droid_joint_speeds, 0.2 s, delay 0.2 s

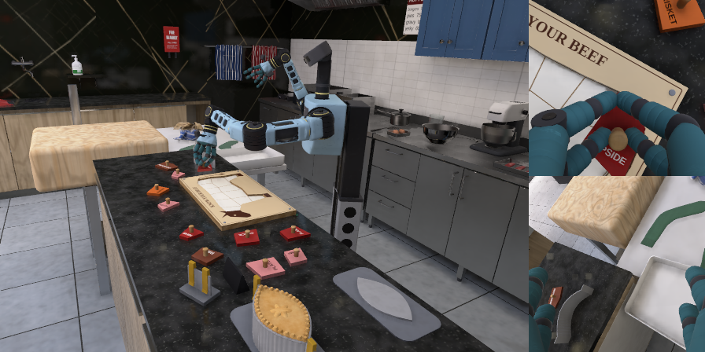R joints -5 79 66 118 83 -100 143, 397 -467 406, 80 -8 -60, -41 -80 -44, 112, tips 19 -66 131, 19 66 131, -19 66 131, -19 -66 131. L joints 82 25 -78 83 -122 107 21, 568 170 106, 21 36 -91, 86 -50 0, 0, tips 19 6 130, 19 -7 131, -19 -12 131, -19 14 131. Torso joints 786. Base. Camera 258 1689 612, 2 -94 -34, -100 -4 3

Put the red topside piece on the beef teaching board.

[0.00, -0.01, 0.00, 0.00, 0.00, 0.00, 0.00, 0.00, 0.000, 0.000, 0.000, 0.000, 0.000, 0.000, 0.000, 0.000, 0.000, 0.000, 0.000, 0.000, -0.03, 0.00, -0.06, -0.02, -0.01, -0.07, 0.02, 1.00, 0.000, 0.000, 0.000, 0.000, 0.000, 0.000, 0.000, 0.000, 0.000, 0.000, 0.000, 0.000, 0.001, 0.000, 0.000, 0.00]
